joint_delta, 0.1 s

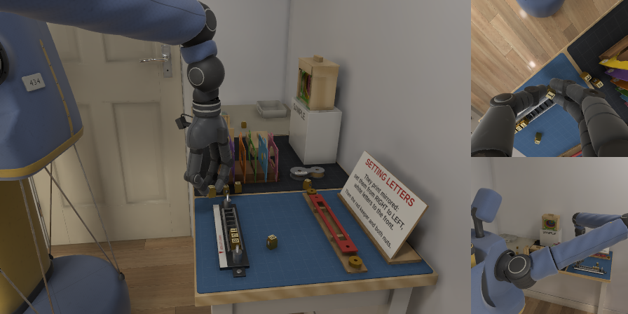R joints 121 47 -120 117 -74 16 99, 679 -283 76, -1 2 -100, 53 85 1, 6, tips 0 -16 175, 15 9 175, -15 17 178. Torso joints 535. Base. Camera 792 -1012 481, -6 91 -41, 100 7 0

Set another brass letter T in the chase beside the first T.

R500519483448490498528494t500506498i500500500m500491497 B500500500
